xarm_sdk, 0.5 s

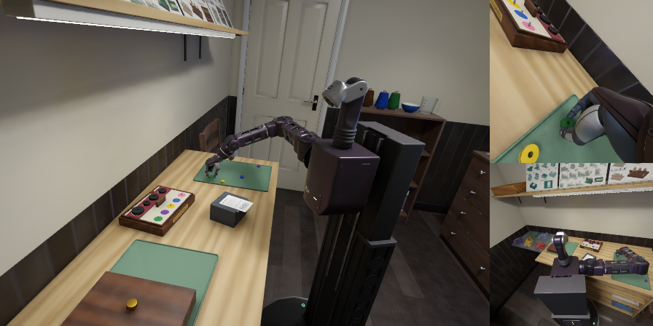R 401 -500 29, -1 0 -100, 99 -12 -1, 8, tips 13 25 104, 13 53 105, 6 37 60, -8 34 53, -18 33 48. Base. Camera 566 743 669, -24 -88 -41, -97 22 8
arm.set_servo_cartesian([400.6, -499.9, 29.4, -179.6, -0.1, 83.3])
arm.set_gripper_position(80)
arm.move_thumb(12.6, 24.8, 104.3)
arm.move_index(12.8, 53.1, 105.3)
arm.move_middle(5.5, 36.9, 59.9)
arm.move_ring(-8.2, 33.5, 53.3)
arm.move_little(-17.8, 32.8, 47.9)
base.move(0.0, 0.0, 0.0)

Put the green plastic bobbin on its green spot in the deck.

arm.set_servo_cartesian([450.0, -425.2, 83.2, -179.7, -0.1, 83.4])
arm.set_gripper_position(0)
arm.move_thumb(13.2, 31.1, 102.9)
arm.move_index(13.5, 47.2, 103.9)
arm.move_middle(5.5, 37.0, 56.4)
arm.move_ring(-8.2, 34.5, 50.0)
arm.move_little(-17.9, 33.9, 45.7)
base.move(0.0, 0.2, 0.0)
